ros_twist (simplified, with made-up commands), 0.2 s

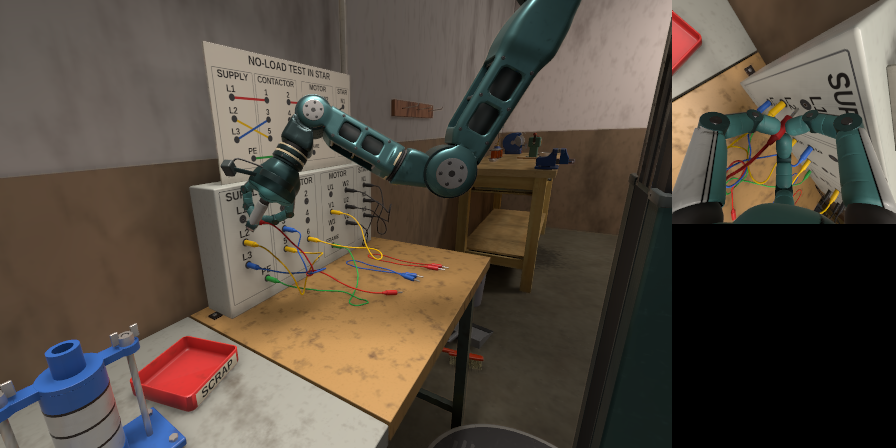R 549 248 214, 64 0 -77, 38 -87 32, 9, tips 0 -14 136, 9 5 136, -12 7 136. Base. Camera 47 667 381, 56 -79 -27, -82 -57 -4

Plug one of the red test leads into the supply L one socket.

twist: {linear: {x: 0.004, y: 0.003, z: -0.002}, angular: {x: 0.01, y: -0.01, z: -0.02}}
gripper: {position: 0.000}
thumb: {thumb_x: 0.000, thumb_y: 0.000, thumb_z: 0.000}
index: {index_x: 0.009, index_y: 0.003, index_z: 0.005}
middle: {middle_x: -0.008, middle_y: 0.003, middle_z: 0.005}
cmd_vel: {linear: {x: 0.000, y: 0.000}, angular: {z: 0.00}}
